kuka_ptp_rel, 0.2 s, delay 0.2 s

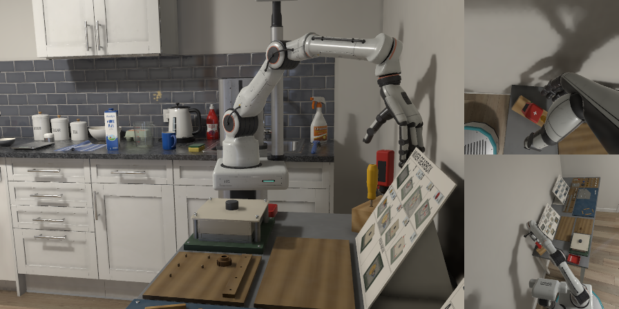R joints -41 38 58 -23 86 -34, 552 453 232, -28 -33 -90, 59 69 -43, 118, tips 21 -3 177, 30 136 178, 6 136 178, -18 137 173, -39 138 151. Torso joints 546. Base. Camera 1970 43 471, -98 -4 -17, -4 100 -2

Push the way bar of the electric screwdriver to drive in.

PTP_REL {A1 0.19, A2 -1.15, A3 5.56, A4 2.36, A5 -6.00, A6 1.99}
GRIP(117.6)
